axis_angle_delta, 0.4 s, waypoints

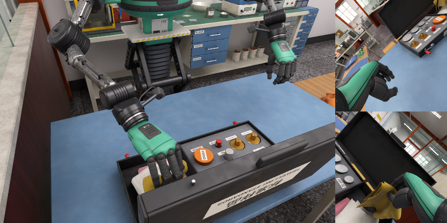R 695 -252 140, 41 5 -91, 85 33 40, 0, tips 15 45 121, 21 59 126, 4 60 126, -13 52 122, -28 55 109. L 449 295 144, 1 0 -100, -99 15 -1, 24, tips 15 -27 124, 21 -67 126, 4 -66 125, -13 -67 122, -28 -68 109. Base. Camera 953 -377 546, -72 33 -61, 41 91 1

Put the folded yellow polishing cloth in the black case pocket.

right position: -0.5 0.0 -1.8; rotation: 0.32 0.94 0.06 0.2; thumb: 0.4 2.3 -1.2; index: -0.1 -2.0 -0.8; middle: 0.1 -1.0 -0.5; ring: 0.0 0.1 0.0; little: 0.0 0.0 0.0
left position: 0.0 0.0 0.0; gripper: 2.4; thumb: 0.0 0.0 0.0; index: 0.0 0.1 -0.1; middle: 0.0 0.0 0.0; ring: 0.0 0.0 0.0; little: 0.0 0.0 0.0
base: 0.0 0.0 0.0
